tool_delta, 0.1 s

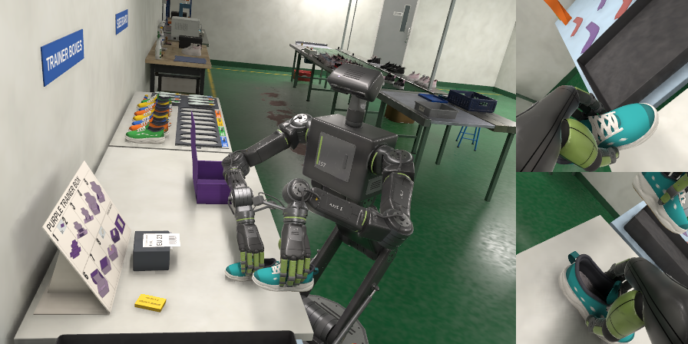R 76 804 1135, 1 100 -3, 38 -3 -93, 45, tips 16 20 124, 20 82 125, 3 77 126, -12 76 121, -28 76 109. L 147 675 927, 0 100 -1, -2 1 100, 44, tips 15 -15 125, 21 -75 126, 4 -74 125, -12 -73 122, -27 -73 109. Base. Camera 839, 5 39 92, 99 -12 0

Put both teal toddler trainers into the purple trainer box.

R500500493500500500485t501520495i500493499m500487497r500499500l500500500 L496495500500500500485t500477496i499513497m500506499r500503500l500500500 B500500500
